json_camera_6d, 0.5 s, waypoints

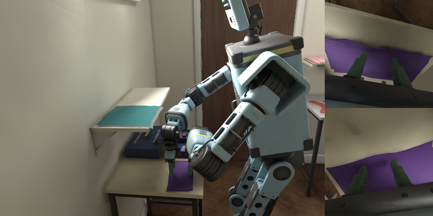R 51 310 1208, 8 94 34, 18 -35 92, 49. L 139 309 1193, -17 91 37, -17 35 -92, 49. Base. Camera 751, -8 -93 -35
{"right": {"position": [0.051, 0.310, 1.208], "rotation": [-0.981, 0.008, 0.194, 0.179, -0.350, 0.920], "gripper": 0.049}, "left": {"position": [0.139, 0.309, 1.193], "rotation": [0.971, 0.217, -0.100, -0.172, 0.346, -0.922], "gripper": 0.049}, "base": [0.000, 0.000, 0.000]}

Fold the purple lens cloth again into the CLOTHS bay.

{"right": {"position": [0.052, 0.329, 1.214], "rotation": [-0.982, 0.008, 0.191, 0.177, -0.348, 0.921], "gripper": 0.049}, "left": {"position": [0.140, 0.326, 1.201], "rotation": [0.971, 0.217, -0.098, -0.171, 0.348, -0.922], "gripper": 0.049}, "base": [0.000, 0.000, 0.000]}
